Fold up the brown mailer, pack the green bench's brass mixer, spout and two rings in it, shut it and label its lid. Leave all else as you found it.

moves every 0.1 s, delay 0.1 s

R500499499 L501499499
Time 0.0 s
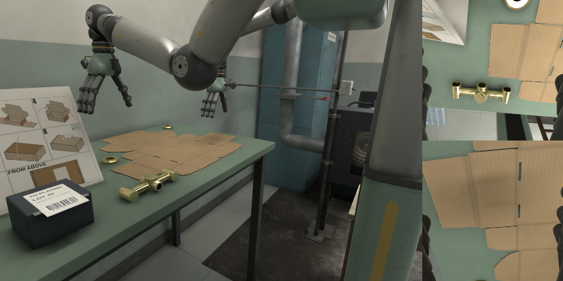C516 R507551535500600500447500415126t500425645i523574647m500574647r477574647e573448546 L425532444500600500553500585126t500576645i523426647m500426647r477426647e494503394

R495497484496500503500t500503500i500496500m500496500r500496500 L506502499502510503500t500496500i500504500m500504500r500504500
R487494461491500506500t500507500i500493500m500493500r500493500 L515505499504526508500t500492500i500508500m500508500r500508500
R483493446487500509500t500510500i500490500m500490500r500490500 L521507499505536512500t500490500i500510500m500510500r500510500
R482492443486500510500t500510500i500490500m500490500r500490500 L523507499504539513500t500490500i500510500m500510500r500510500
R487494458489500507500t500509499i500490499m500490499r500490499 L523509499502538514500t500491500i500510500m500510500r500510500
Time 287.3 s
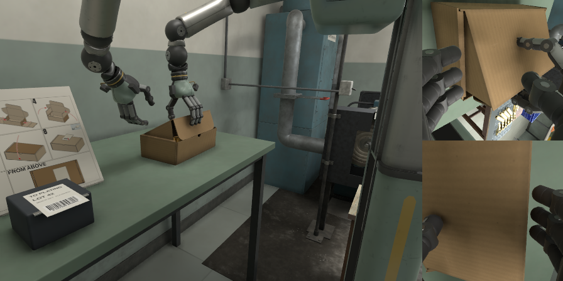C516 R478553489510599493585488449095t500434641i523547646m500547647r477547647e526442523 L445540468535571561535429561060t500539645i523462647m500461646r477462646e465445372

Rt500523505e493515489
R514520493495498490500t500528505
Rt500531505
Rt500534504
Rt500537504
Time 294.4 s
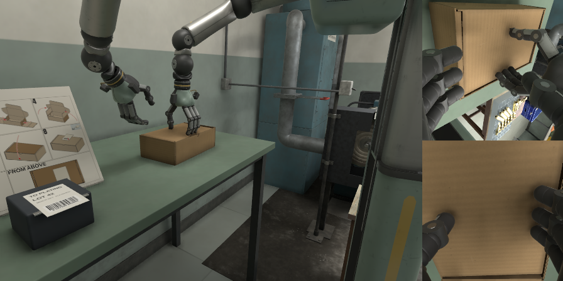C516 R473558495495600502586505450078t500451645i523547647m500547646r477547647e528445525 L445541462529573561531432566060t500539645i523463647m500462646r477462646e464444368

R501468501502495502500t500508500i500491500m500491500r500491500 L502502443495481504500t500492500i500508500m500508500r500508500
R502466504501487500500t500511500i500489500m500489500r500489500 L504503442496480504500t500489500i500510500m500511500r500511500
R503476513501473498500i500489500m500488500r500489500 L503504444497480503500t500488500i500512500m500512500r500512500e510503438
R504489521501460497500t500508500i500489500m500488500r500489500 L502505447498480503500t500488500i500512500m500512500r500512500
R503494524501453497500t500509500i500488500m500489500r500489500 L502506447498480503500t500497499i500502499m500501500r500501500
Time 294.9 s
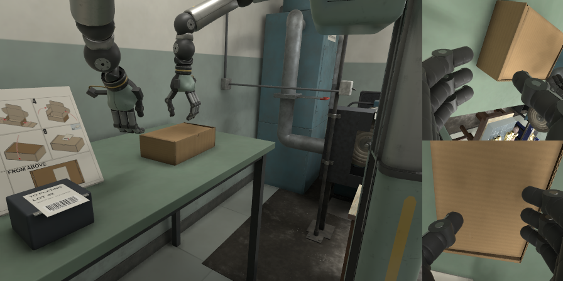C516 R473547500496600503599505487054t500462645i523534647m500533646r477534647e531434529 L446543434503578563510437577033t500526645i523476647m500475646r477476647e469442332

R503495524500452497500t500511500i500495500m500495500r500495500 L502505449500481503500t500488497i500506498m500505499r500505499
R503495525500451497500t500505500i500495500m500496500r500495500e504492503 L502505446502480503500t500498500i500503500m500502500r500502500e529511446
R504494523500452498500t500505500e506500506 L502505447503480504500t500497500m500504500r500504500e533512448
R504494523499451498500t500503499m500498500e506500506 L502505446504481504500t500497500i500501500r500502500
R504495522499454498500t500508498i500496499m500496499r500496499e504501504 L502505447505481504500t500487496i500506498m500506498r500507498
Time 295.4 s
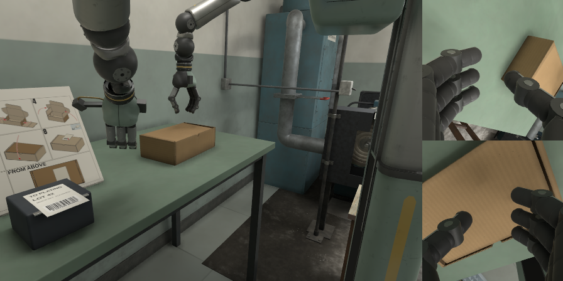C516 R474544512499600500571500571038t500471645i523526647m500526646r477526647e534430532 L447546405475575561485434574023t500520644i523481646m500480646r477480646e487445304

R503497515500471499500t500501500i500499500m500500501r500499500e502501502 L502506447506481503500t500500501i500501500m500501500r500501500
Rt500504500i500498500m500498500r500498500 L502506447508481503500t500497500i500503500m500502500r500502500
Rt500499500i500501500m500501500r500501500 L501506447509482504500t500506502i500498501m500499501r500498501
Rt500499500i500501500r500501500 L501505448510483504500r500498501
Rm500501500 L502506446511483504500
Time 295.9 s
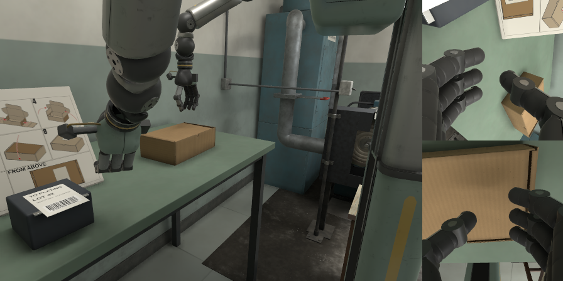C516 R474543516500600500551500586034t500473644i523525646m500525646r477525646e535430533 L448550372447562558466422552020t500519644i523482646m500482646r477482646e506446288

L502506448512483505500
L500506448513484505500
L500505451512486504500e506511499
L501502470508491503500
L502500490
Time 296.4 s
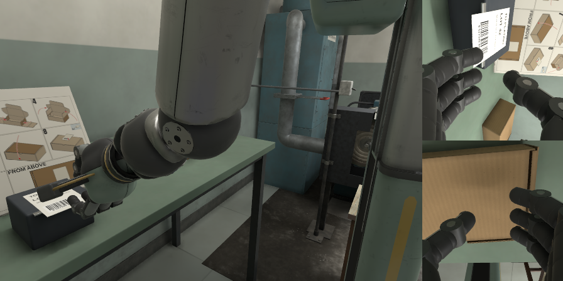C516 R474543516500600501551500586035t500473644i523525646m500525646r477525646e535430533 L448552349430547554462412528021t500520645i523482646m500481646r477481647e511448285

hold
hold
hold
hold
R502499501 L502499500
R503499502 L502499501
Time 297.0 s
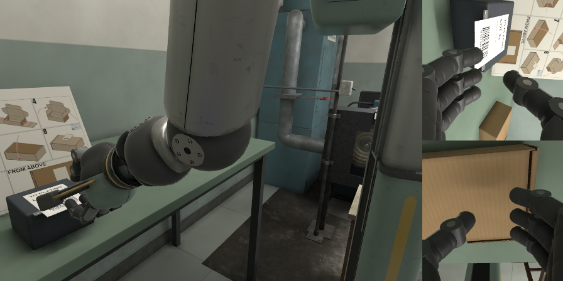C516 R474543516500600500551500586035t500473644i523525646m500525646r477525646e535430533 L448552349430547553462412528021t500520645i523482646m500481646r477481647e511449286

L502499501
R502500501
hold
hold
L494514505
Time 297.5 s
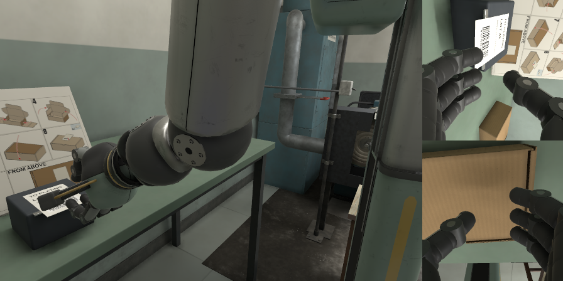C516 R475544517500600500551500586035t500473644i523525646m500525646r477525646e535430533 L449552349430547553462412528021t500520645i523482646m500481646r477481647e511449286

L487528510
L484529513500499500500
L485524512
L487514511
L489504510
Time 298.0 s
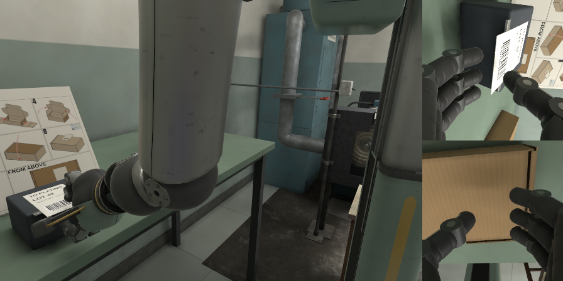C516 R475544517500600500551500586035t500473644i523525646m500525646r477525646e535430533 L440565355430547553462412528021t500520645i523482646m500481646r477481647e503461294

L489499510
L490499510
L494500506
hold
hold
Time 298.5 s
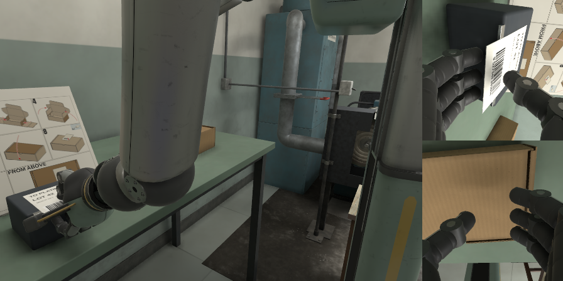C516 R475544517500600500551500586035t500473644i523525646m500525646r477525646e535430533 L435566358429547553462412528021t500520645i523482646m500481646r477481647e501463296

L502498500
Lt500499500i500501500m500501500r500502500
Lt500496500i500504500m500504500r500505500
L501499501r500505500
Lt500496500i500504500m500504500r500505500
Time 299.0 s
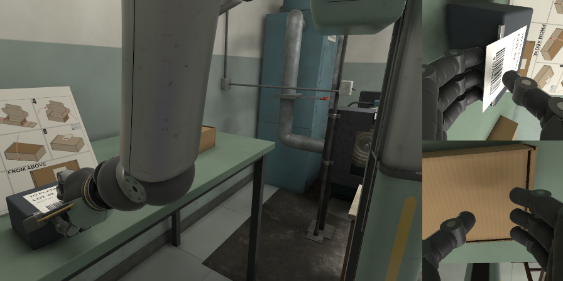C516 R475543517500600501551500586035t500473644i523525646m500525646r477525646e535430533 L435566358429547553462412528016t500518645i523484646m500484646r477485647e501462296

Lt500496500i500504500m500504500r500505500
Lt500496500i500504500m500504500r500505500
Lt500496500i500504500m500504500r500506499
Lt500496500i500504500m500504500r500506499
Lt500496500i500504500m500504500r500505500
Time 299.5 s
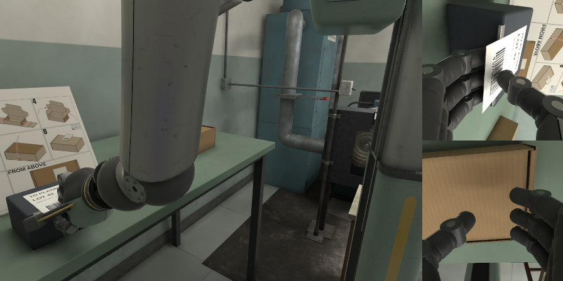C516 R475543517500600501551500586035t500473644i523525646m500525646r477525646e535430533 L435566358429547553462412528005t500513645i523490646m500489646r477492646e501463296

Lt500496500i500505500m500504500r500504500
Lt500496500i500505500m500505500
Lt500496500
Lt500498499i500500499m500501499
Lt500495497i500500499m500502498r500502499
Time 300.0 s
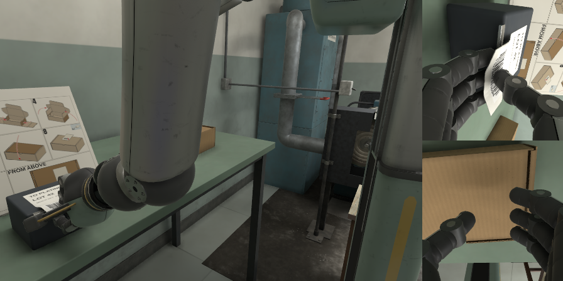C516 R475543517500600501551500586035t500473644i523525646m500525646r477525646e535430533 L436566358429547553462412528000t500510645i523495646m500492647r477496646e501462296

Lt500493496i500502498m500504497r500503498
Li500502499
Li500502499m500506498r500503499
hold
hold
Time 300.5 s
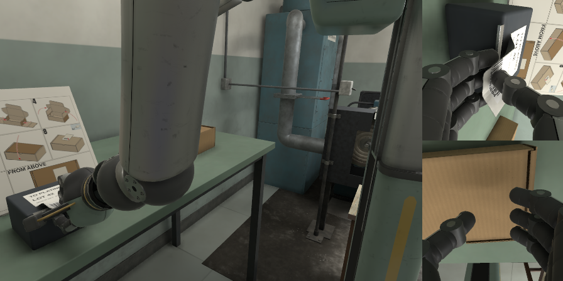C516 R475544517500600500551500586035t500473644i523525646m500525646r477525646e535430533 L435566358429547553462412528000t500508644i523496645m500492646r477498645e501463296

Li500501500
L502498500
L505493497
L508487495t500495498
L512482492r500504498
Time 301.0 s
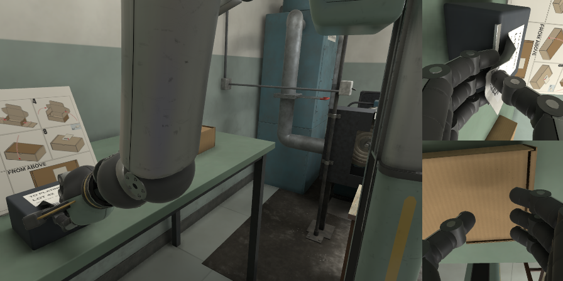C516 R475544517500600500551500586035t500473644i523525646m500525646r477525646e535430533 L436564357430547553462412528000t500507643i523497645m500493647r477499645e502460294

L514477490r500501500
L514471490
L514467492
L513467499m500506498
L513471508
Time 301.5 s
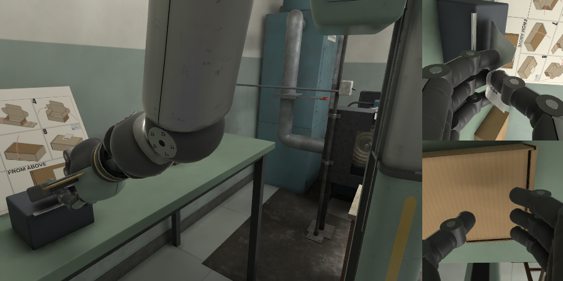C516 R475543516500600501551500586035t500473644i523525646m500525646r477525646e535430533 L444548353429547553462412528000t500507643i523497645m500492647r477500645e511448285

L515481525m500506497
L516491541500499501500
L517497550t500497499
L516499549500499500500e478523519
L510499531
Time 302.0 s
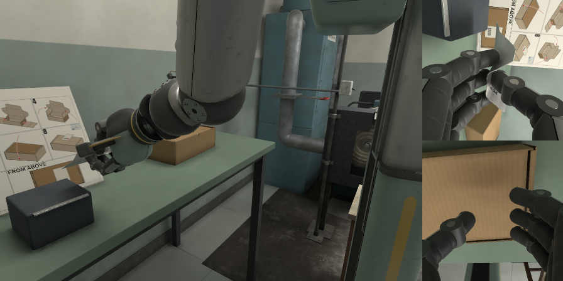C516 R475544517500600500551500586035t500473644i523525646m500525646r477525646e535430533 L451544374428547551462412528000t500507643i523497645m500492646r477500645e507452289

L504498511
Lm500507497
hold
hold
hold
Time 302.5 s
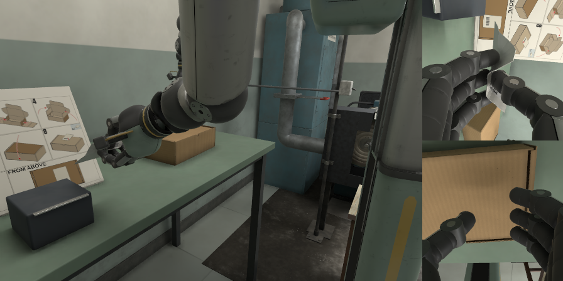C516 R475543516500600501551500586035t500473644i523525646m500525646r477525646e535430533 L452543376428547551462412527000t500507643i523497645m500492646r477500645e505453290

hold
L500500501
hold
hold
hold
L508499522500499500500
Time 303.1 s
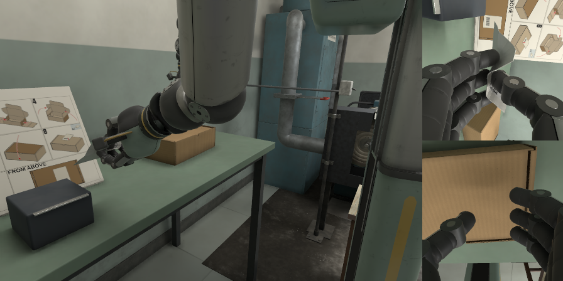C516 R475543517500600500551500586035t500473644i523525646m500525646r477525646e535430533 L451544377428547552462412528000t500507643i523497645m500492646r477500645e505453290

L515498545
L518498555500499500500
L517499554
L517499553500498500500e480537540
L517498552e482536544
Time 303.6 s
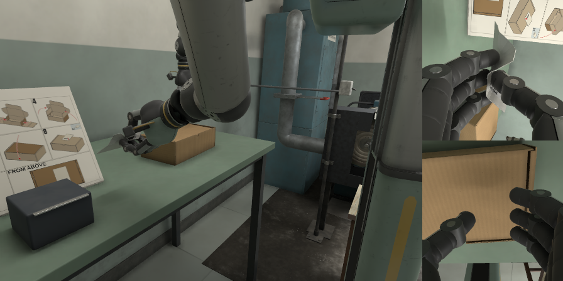C516 R475544517500600500551500586035t500473644i523525646m500525646r477525646e535430533 L457544401428547550461412527000t500507643i523497645m500492646r477500645e495470306

L518499552500499501500e487537547
L517499551500499501500
L516498552m500508497
L517499552500498500500
L517499551t500498500e503530556
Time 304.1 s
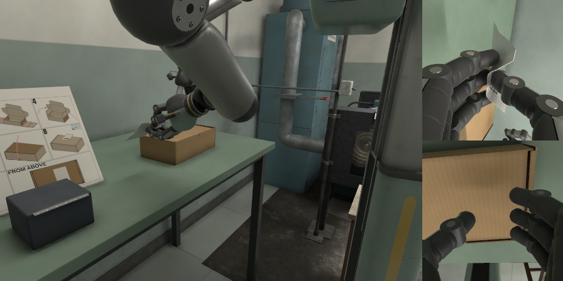C516 R475544517500600500551500586035t500473644i523525646m500525646r477525646e535430533 L465543430426547549461412526000t500507643i523497645m500493647r477500645e491491332

L517499552500499500500e505525557
L516498552500499500500t500497499i500501500e509522556
L517499552500499500500r500501500e513519555
L517499551500499500500t500496499e516515554
L517498551500499501500m500508496e518512552
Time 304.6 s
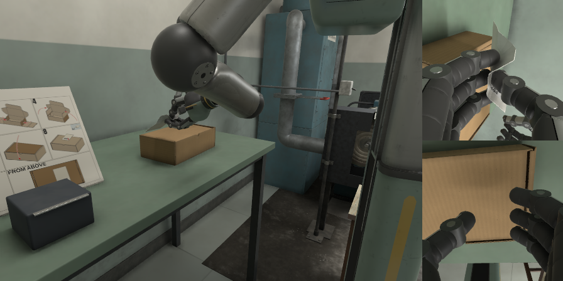C516 R475544517500600500551500586035t500473644i523525646m500525646r477525646e535430533 L473544459425547547460412525000t500507644i523498645m500493647r477500645e496502363

L517498550500499501500e519508550
L517498550500499500500i500501500m500509496
L517499550500499499500
L515499546500499499500r500501500
L510498529
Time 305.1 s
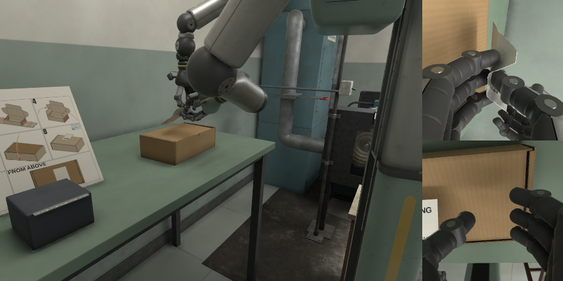C516 R475544517500600500551500586035t500473644i523525646m500525646r477525646e535430533 L480544488424547545459412524000t500507644i523498645m500493647r477501645e507505389

hold
hold
hold
hold
hold
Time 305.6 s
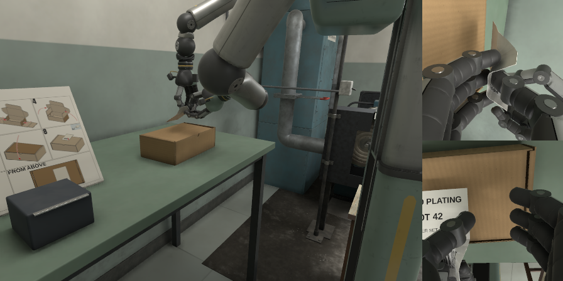C516 R475544517500600500551500586035t500473644i523525646m500525646r477525646e535430533 L481544492424548545459412524000t500507644i523498645m500493647r477501645e508505391

hold
L502498498
hold
hold
hold
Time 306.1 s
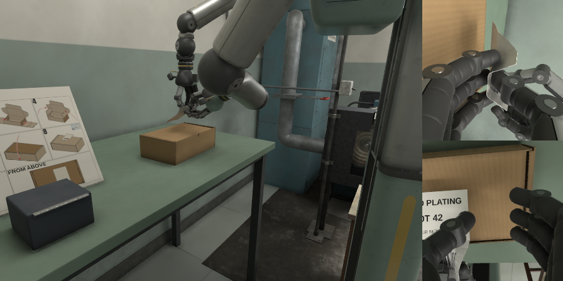C516 R475544517500600500551500586035t500473644i523525646m500525646r477525646e535430533 L482544493424548545459412524000t500507644i523498645m500493647r477501645e508505391

hold
R493503487 L500511500
R486508475 L500523500
R484511472 L501524498
R485513475 L501518498
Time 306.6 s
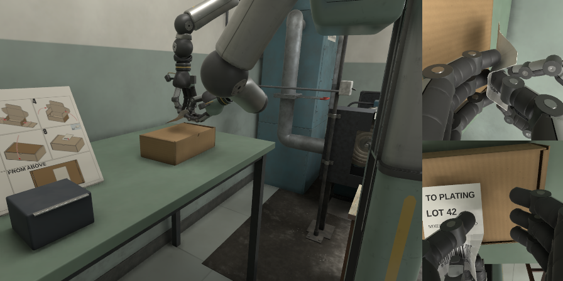C516 R471546510500600500551500586035t500473644i523525646m500525646r477526646e530433528 L481550493424547545459412524000t500507644i523498645m500493647r477501645e511507390

R489515479 L502513498
R492516483 L502510499
R495517490 L502506499
R498518496
R500518499
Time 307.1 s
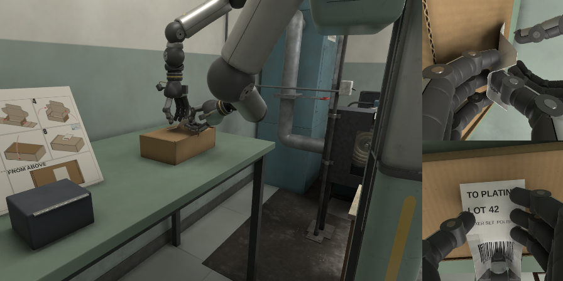C516 R466556502500600500551500586035t500473644i523525646m500525646r477526646e524440520 L482556493424547545459412524000t500507644i523499645m500493647r477501645e513509389

R501518499
R502511499 Li500501500m500511495
Rr500502502
R502506499t500500501 Lt500495498
Rt500501500i500499500m500499500
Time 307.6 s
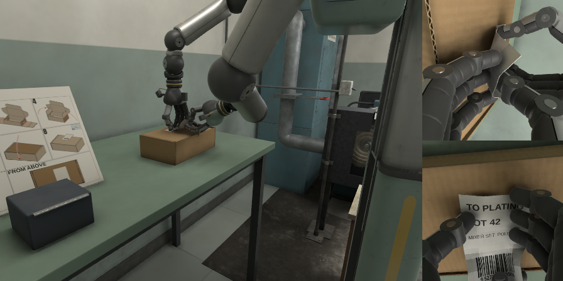C516 R466560502500600500551500586035t500473644i523525646m500525646r477524645e523443519 L482556492424547545459412524000t500507645i523499645m500491647r477501645e513509389

Rt500505499i500497499m500497499r500500501 Lt500496499m500509496
Lt500499500m500503499
Ri500498500 Lt500501500m500499500
Rm500499500 Li500499500r500499500
R503505500500500500500t500502500r500500501 Lt500501499i500498500m500500499r500498500
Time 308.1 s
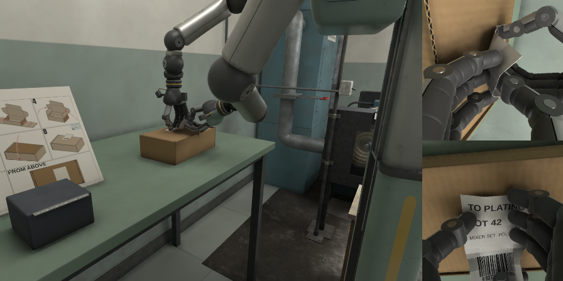C516 R466560502500600500551500586030t500475644i523523646m500523646r477525645e523443519 L482556492424547545459412524001t500508645i523499645m500489648r477501645e513509389

Rm500501500 Lt500502500m500500499
Ri500501500 Lt500504500i500496500m500498499r500496500
Rt500501500 Lt500507500i500491501m500495499r500490501
Rt500500501m500501501r500501501 Lt500510500i500487501m500492498r500485501
Ri500501501 Lt500507500i500489501m500493498r500487501
